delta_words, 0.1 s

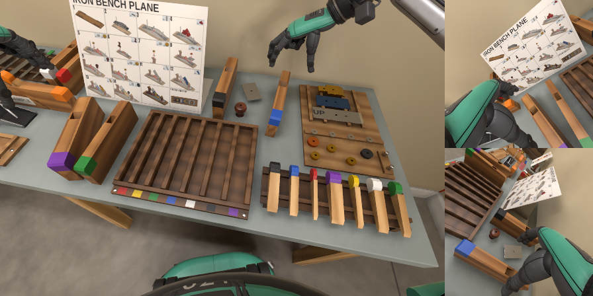R 195 316 490, 1 100 1, -95 0 31, 91, tips 15 -7 124, 24 97 126, 6 101 125, -10 40 66, -22 39 59. L -377 256 325, 0 100 0, -10 0 -100, 96, tips 15 12 123, 21 -106 124, 4 -106 125, -13 -107 122, -28 -104 102. Base. Camera 1276, 2 83 56, 100 -2 0

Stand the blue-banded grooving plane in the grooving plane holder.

R down 7 close 6t500502500i500497500m500495500r500500500l500500500 L left 14 down 9 near 9 cw 9
